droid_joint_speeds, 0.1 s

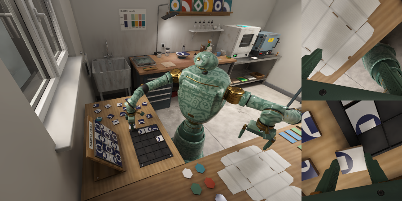R joints 74 37 -57 74 109 -124 -65, 586 -298 50, 0 0 -100, 69 72 0, 49. L joints 95 89 -62 121 159 -143 91, 346 425 229, 0 0 -100, 0 -100 0, 110. Torso joints 292. Base. Camera 1080 282 847, -63 -51 -59, -64 77 2

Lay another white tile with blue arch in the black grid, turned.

[0.09, -0.15, -0.19, 0.05, 0.04, 0.04, 0.91, 0.65, 0.00, -0.01, 0.00, -0.01, 0.00, 0.00, 0.00, 0.00, 0.000, 0.000, 0.000, 0.00]
